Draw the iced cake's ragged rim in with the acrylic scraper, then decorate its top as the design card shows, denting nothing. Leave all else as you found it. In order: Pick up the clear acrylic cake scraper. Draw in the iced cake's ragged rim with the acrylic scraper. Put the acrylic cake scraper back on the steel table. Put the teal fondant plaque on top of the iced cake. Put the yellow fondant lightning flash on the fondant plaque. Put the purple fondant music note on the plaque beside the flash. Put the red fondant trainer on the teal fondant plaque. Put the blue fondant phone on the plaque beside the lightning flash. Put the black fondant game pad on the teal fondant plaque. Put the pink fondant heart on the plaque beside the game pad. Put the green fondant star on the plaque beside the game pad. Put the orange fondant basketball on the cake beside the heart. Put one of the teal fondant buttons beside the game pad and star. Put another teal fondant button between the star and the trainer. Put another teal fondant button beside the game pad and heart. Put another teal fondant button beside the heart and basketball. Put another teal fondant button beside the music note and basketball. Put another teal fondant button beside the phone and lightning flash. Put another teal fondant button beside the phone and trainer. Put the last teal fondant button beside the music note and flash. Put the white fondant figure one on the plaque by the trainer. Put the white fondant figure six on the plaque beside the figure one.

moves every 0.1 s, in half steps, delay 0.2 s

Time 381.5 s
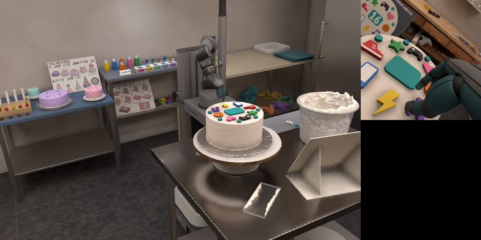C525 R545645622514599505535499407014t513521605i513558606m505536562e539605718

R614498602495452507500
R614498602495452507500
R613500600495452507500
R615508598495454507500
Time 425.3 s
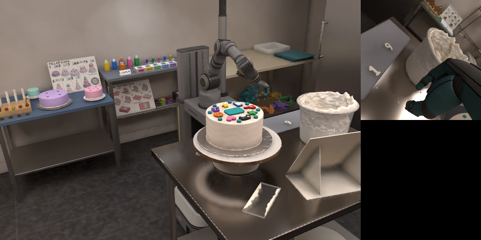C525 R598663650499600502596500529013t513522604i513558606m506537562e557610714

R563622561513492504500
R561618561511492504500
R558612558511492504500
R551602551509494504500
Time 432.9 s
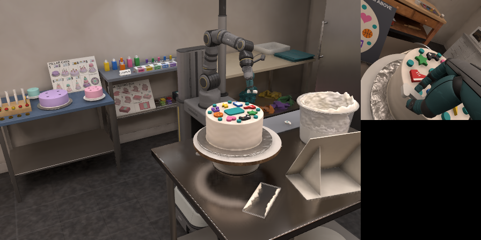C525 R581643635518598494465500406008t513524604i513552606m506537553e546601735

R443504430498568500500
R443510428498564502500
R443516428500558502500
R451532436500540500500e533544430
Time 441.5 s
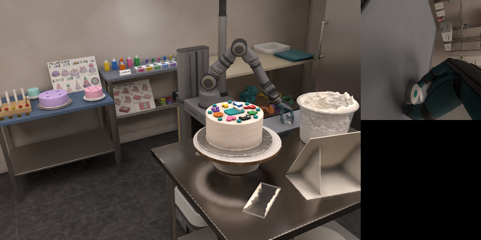C525 R651720703493584446599500488020t513517605i513562605m505537562e583615734

Rt500499500i499500500
Rt500503499i500496499m500500499
Rt500506499i501494499m500500497
hold
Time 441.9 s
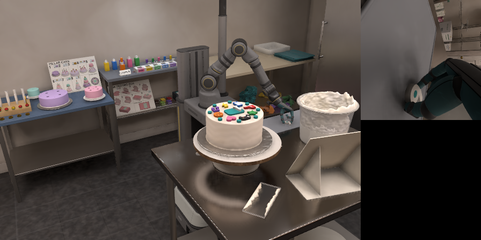C525 R651720703493584446599500488017t513519605i513561605m505537562e583615734

Rt500507499i501494499m500500497
Ri500493499m500500497
R500500498
Rm500500497
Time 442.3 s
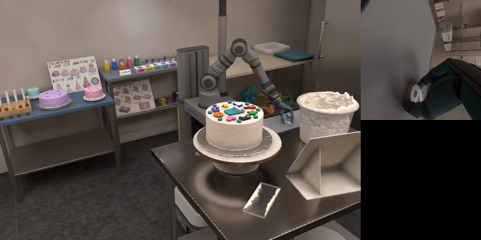C525 R651720703493584446599500488016t513520604i513560605m505537559e583615734

hold
R498494498
R498488498m500501498
R498476498
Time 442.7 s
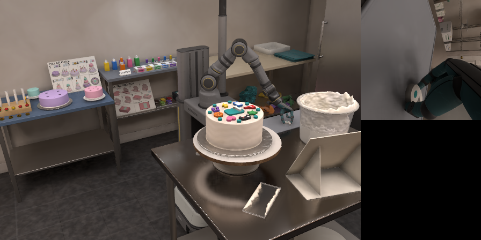C525 R651720703493584446599500488016t513520604i512559605m505537556e583615734

R498464498
R500452498
R500444498
R500452498
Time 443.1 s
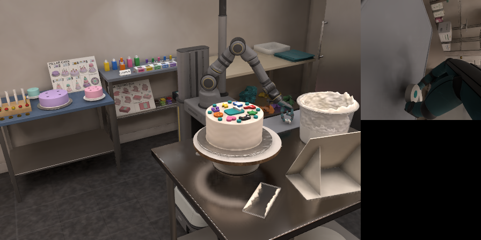C525 R651716703493584446599500488016t513520604i512559605m505538554e581613734

R498470498
hold
hold
hold
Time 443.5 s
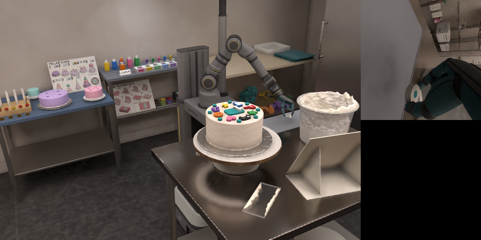C525 R651709703493584446599500488016t513520604i512559605m505538554e575610736

R500478498
R500452498
R500418498500498500500
R497396496
R490376492500498500500
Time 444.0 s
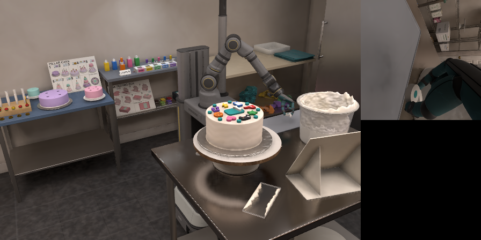C525 R651705703493584446599500488016t513520604i512559605m505538554e573608737

R480368481500498500500
R459376459500496500500
R439392437
R418416416
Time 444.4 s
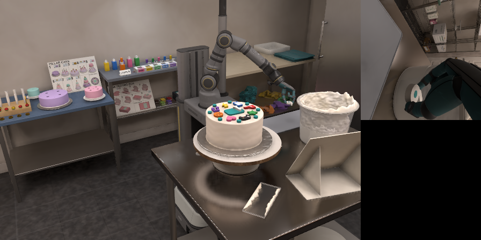C525 R650685702494584446599500489016t513520604i512559605m505538554e561603739

R408432406500498502500
R405444400
R403446399500498502500
R403448401500498500500
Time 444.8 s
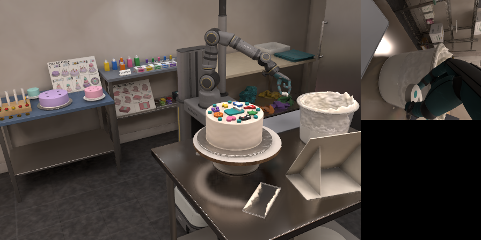C525 R637669690495584446600500491016t513520604i512559605m505538554e546600743

R403446401500496500500e447504490
R403448401
R405448398
R402448397500498502500
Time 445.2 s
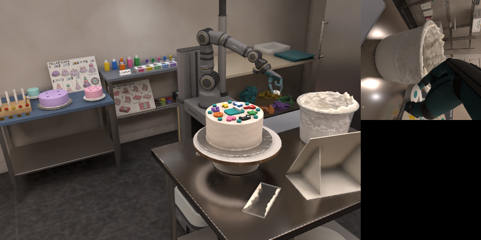C525 R620659672496584446600500492016t513520604i512559605m505538554e536600744

R403448399
R401450399498496500500
R401458401
R409468410498498500500
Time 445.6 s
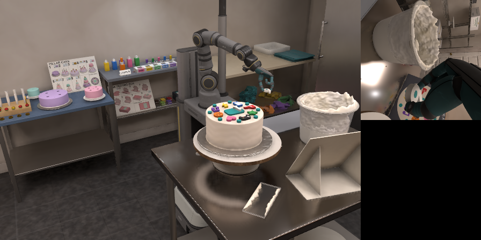C525 R603650655497584446600500494016t513520604i512559605m505538554e531601741

R419482420500500502500
R425486429500500502500e619500481
R422488426498498502500e648512465
R417490419e634528435
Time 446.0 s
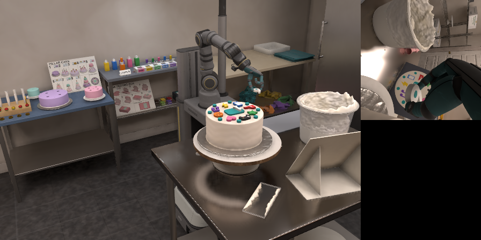C525 R587644639498584446600500496016t513520604i512559605m505538554e536601737

R409502410498498498500e586542400
R400508404500498498500
R398512408
R404516415
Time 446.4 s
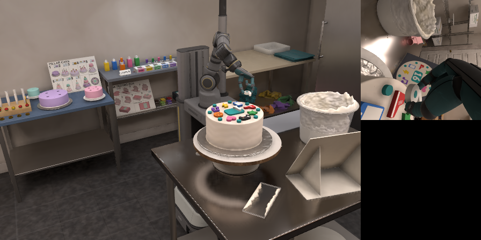C525 R573642626498584446600501497016t513520604i512559605m505538554e558604727

R423528431
R443540450
R468546470
R483542487
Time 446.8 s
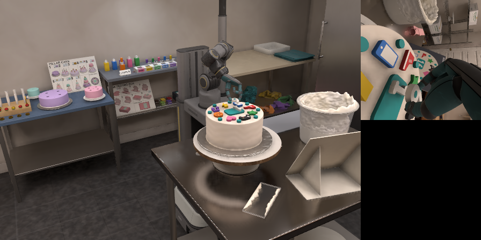C525 R556645611499584446600500498016t513520604i512559605m505538554e557614707

R493528497500500500500
R500514500
hold
Rt499507499i502494499
